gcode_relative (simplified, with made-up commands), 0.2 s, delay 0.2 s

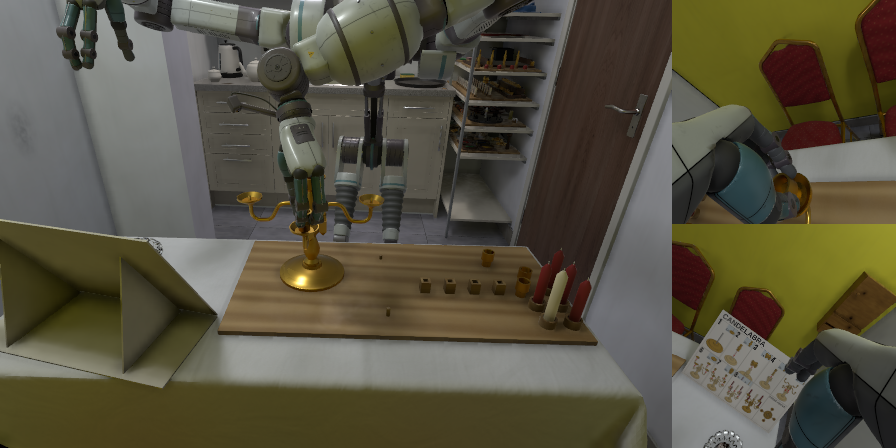R 604 -510 485, 0 0 -100, 100 0 0, 119, tips 21 -14 152, 30 130 154, 6 130 155. L 756 -68 238, -4 1 -100, -81 -58 3, 18, tips 23 -39 153, 34 -76 155, 9 -79 155. Base. Camera 1419 96 565, -88 -14 -46, -16 99 1

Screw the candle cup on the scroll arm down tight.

T2 G91 G1 X-1.0 Y1.1 Z0.0 A-1.1 B-0.3 C-20.5 S2.1
